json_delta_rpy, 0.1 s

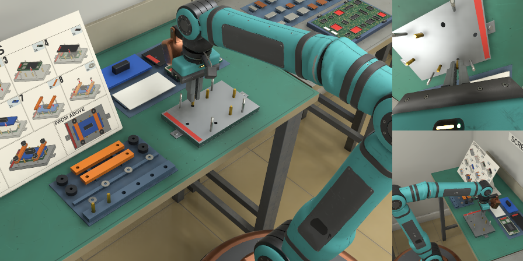R 442 42 47, 0 0 -100, 0 100 0, 7. Camera -451 742 984, 57 -46 -68, -58 -81 6

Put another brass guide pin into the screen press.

{"arm": {"position": {"x": 0.0, "y": 0.1, "z": -2.7}, "grip": 0.00}}
